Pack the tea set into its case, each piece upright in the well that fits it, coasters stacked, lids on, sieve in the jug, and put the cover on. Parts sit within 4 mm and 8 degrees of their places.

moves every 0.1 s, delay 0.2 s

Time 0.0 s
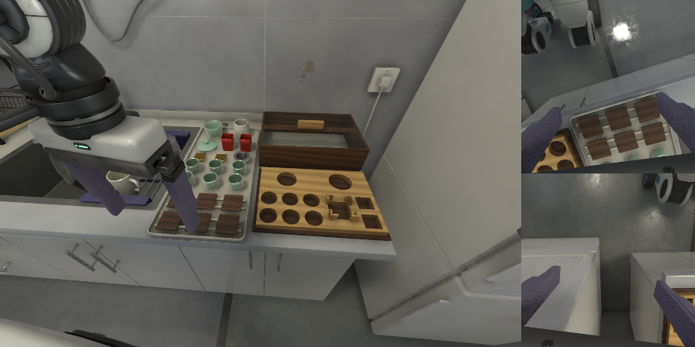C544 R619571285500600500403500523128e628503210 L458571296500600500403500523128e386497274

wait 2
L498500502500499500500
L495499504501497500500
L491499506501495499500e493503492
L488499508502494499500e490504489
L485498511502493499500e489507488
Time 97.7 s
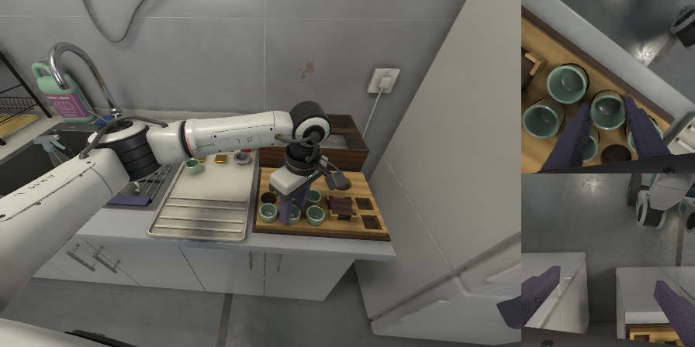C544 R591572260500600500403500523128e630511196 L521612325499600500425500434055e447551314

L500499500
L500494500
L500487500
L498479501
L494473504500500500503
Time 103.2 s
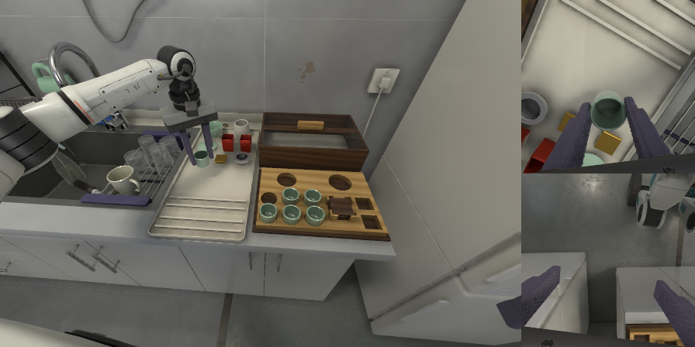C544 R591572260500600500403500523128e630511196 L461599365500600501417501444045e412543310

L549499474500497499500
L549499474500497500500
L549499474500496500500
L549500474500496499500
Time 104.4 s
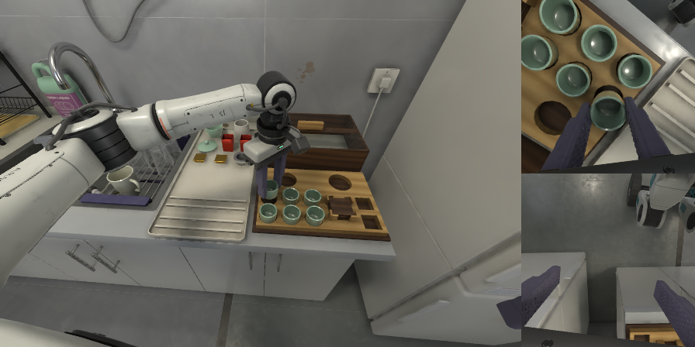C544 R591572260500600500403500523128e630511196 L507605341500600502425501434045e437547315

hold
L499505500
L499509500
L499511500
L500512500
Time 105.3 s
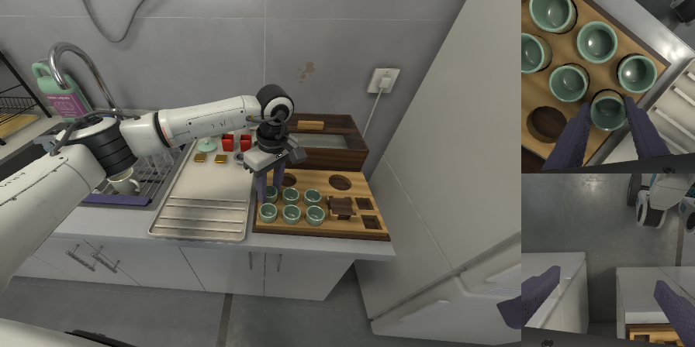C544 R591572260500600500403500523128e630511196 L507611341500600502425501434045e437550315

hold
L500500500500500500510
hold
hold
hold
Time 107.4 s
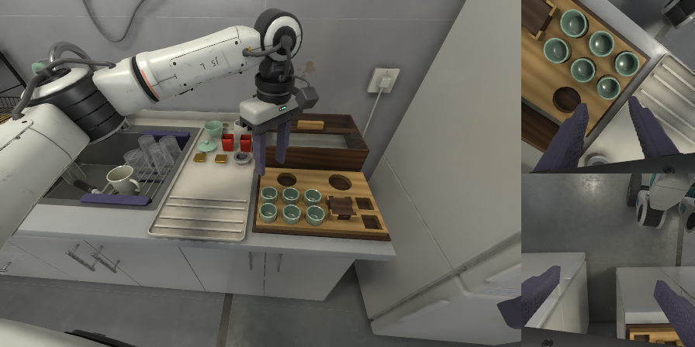C544 R591572260500600500403500523128e630511196 L507583341500600502425501434055e438532315

B507500475
L501500500 B511500461
R501500500 L502500500 B514499450
R501500499 B517499441
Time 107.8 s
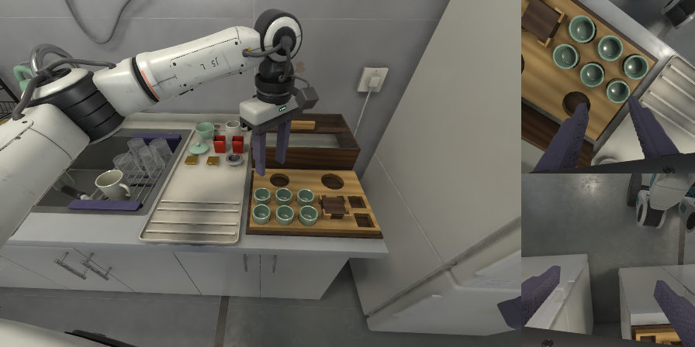C544 R591572260500600500403500523128e630511196 L507583341500600502425501434055e438532316

B519499433
B520499428
B521498425
L501500500 B521498425
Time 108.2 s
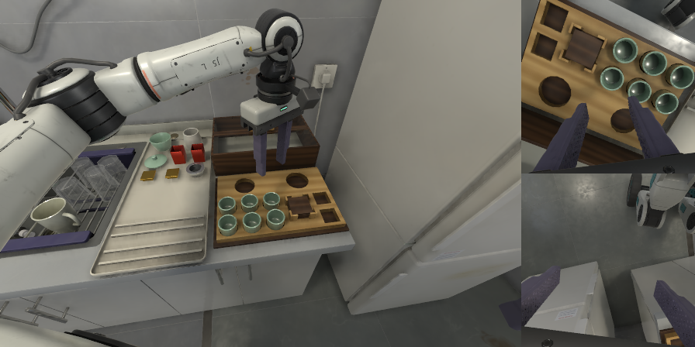C544 R591572259500600500403500523128e631511195 L507583341500600502425501434055e439532315

B520499428
B518499433
B516499440
B514499449
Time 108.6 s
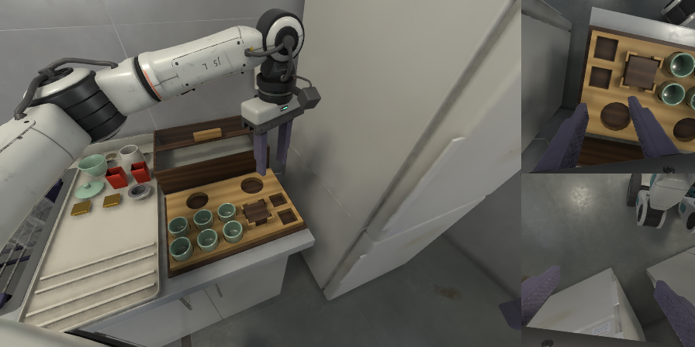C544 R591572259500600500403500523128e631512195 L507583341499600502425501434055e439532315

L499500500 B511500461
B508500473
R499500500 B504500486
R499500501 L499500500
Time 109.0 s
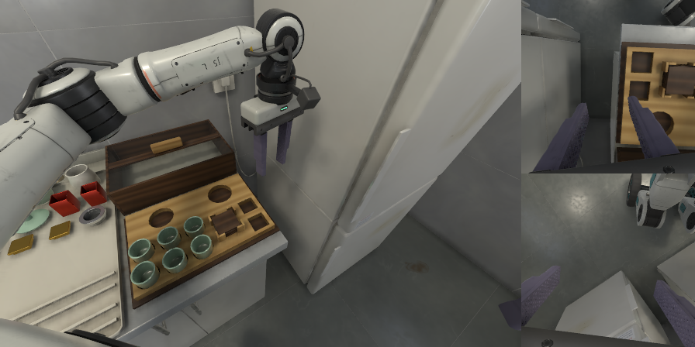C544 R591572259500600500403500523128e630512196 L507583341499600502425501434055e439532315

hold
hold
hold
L499500500
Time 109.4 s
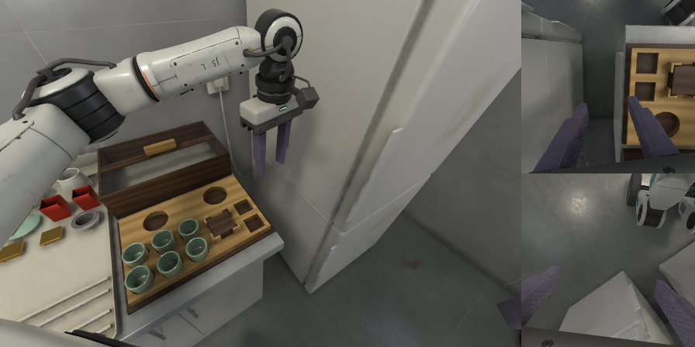C544 R591572260500600500403500523128e630511196 L507583341500600502425501434055e438532315

L494500500500498500500
L488501500500496500500e488495499
L477502500500493500500e476492497
L465503500500489500500e465496495
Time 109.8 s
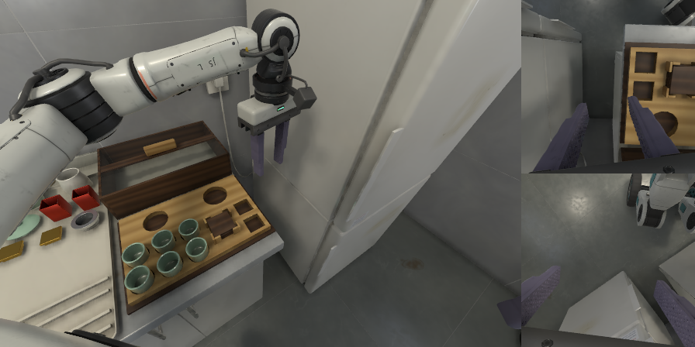C544 R591572260500600500403500523128e630511196 L504583341500600502427501432055e436532315

L454503499499486500500
L448504499499484500500
L445505499500483500500
L445504499500483500500
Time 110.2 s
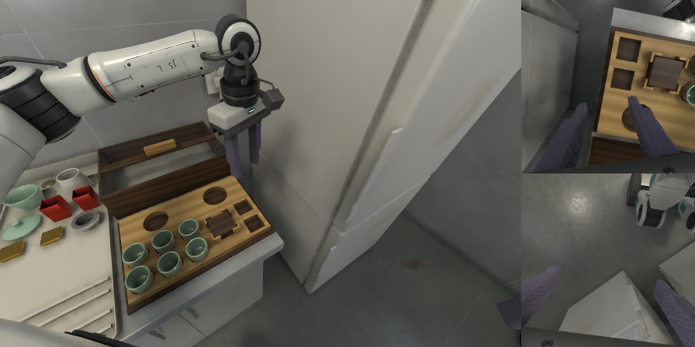C544 R591572260500600500403500523128e630511196 L486585341500600502442501419055e418532312

L445504499499483500500
L446505499499483501500
L446505500499483501500
L445504500499483500500
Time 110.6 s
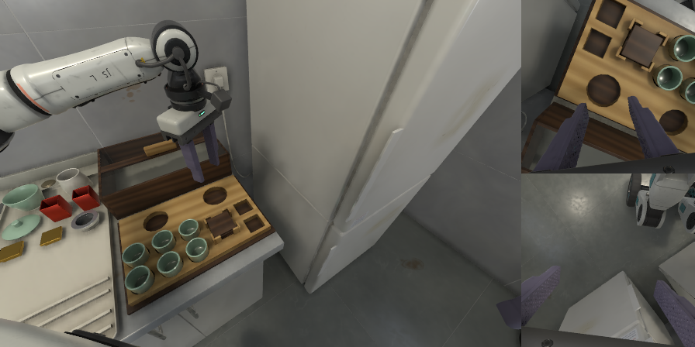C544 R591572260500600500403500523128e630511196 L462587340500600501465501406055e398534302

L445504499499483500500
L445504499500483500500
L446504500500483501500
L446504500500483501500
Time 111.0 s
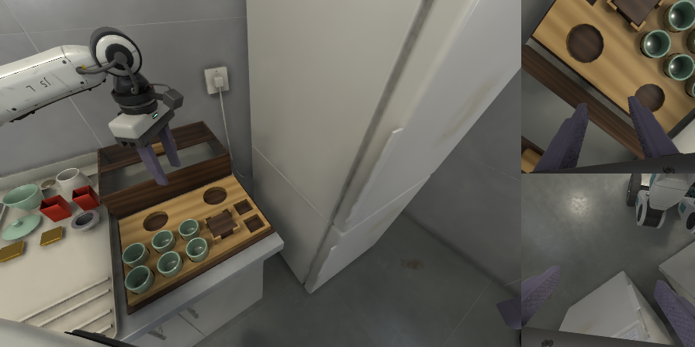C544 R591572260500600500403500523128e630511196 L438589340500600501490501401055e384536290

L445505499500483500500
L445505499500483500500
L446504499499483500500
L446504500500483500500
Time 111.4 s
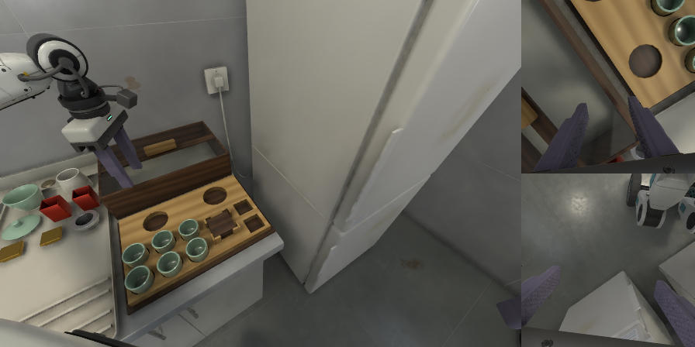C544 R591572260500600500403500523128e630511196 L414591340500600501516501401055e374537277

L445505500500483501500
L446505499500483501500
L453508500500485500500
L462512500500488500500
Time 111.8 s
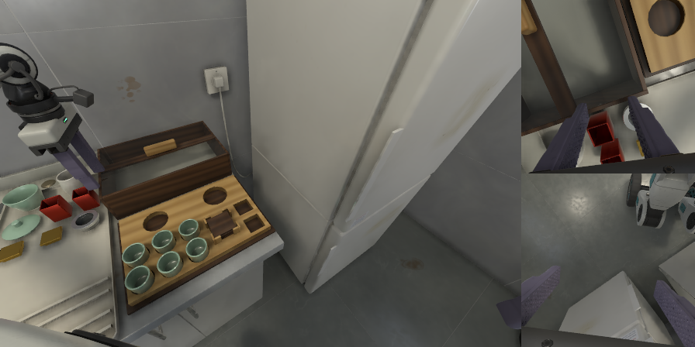C544 R591572260500600500403500523128e630511196 L390593339500600500541500409055e370538268

L475513499500492501500
L486511500500496501500
L495506500
hold
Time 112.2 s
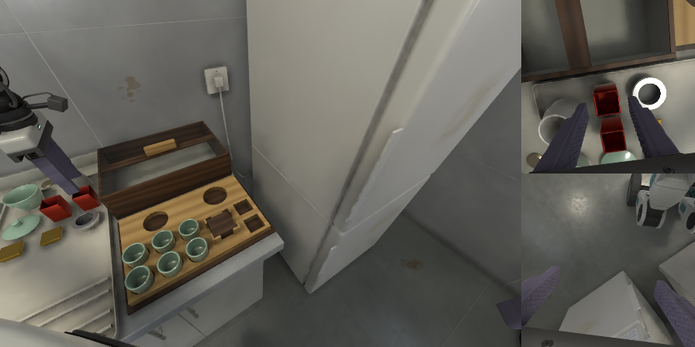C544 R591572260500600500403500523128e630511196 L378598339500600500552499415055e369538265

L500500500501500501500
hold
hold
L501505500
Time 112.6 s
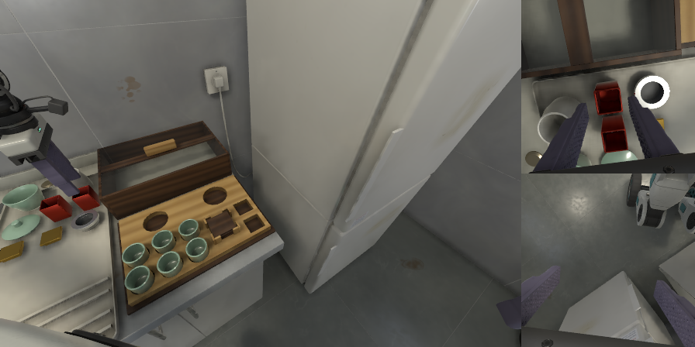C544 R591572260500600500403500523128e630511196 L378598339499600500553501415055e369538265

L501511500500499499500
L500518500
L500522500
L500519500
